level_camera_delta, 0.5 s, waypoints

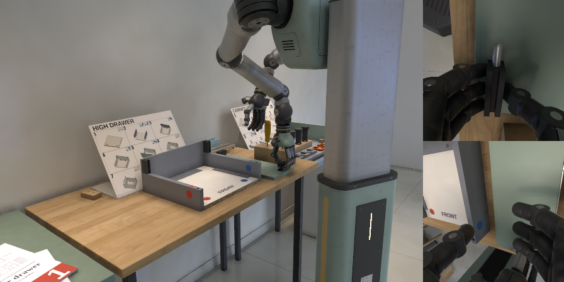R 165 326 1588, -34 86 -37, 57 50 64, 42, tips 0 -30 145, 23 29 146, 0 29 146, -23 29 146. L 292 482 1474, 1 100 1, -75 0 67, 12, tips 0 16 145, 23 -14 146, 0 -14 147, -23 -14 146. Base. Camera 521, -1 24 97, 100 4 0

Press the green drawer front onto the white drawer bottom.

R493511494500500500501t500500499i500501500m500499500r500500500 L489471488524501478488t500472485i500514494m500515494r500514494 B500499500
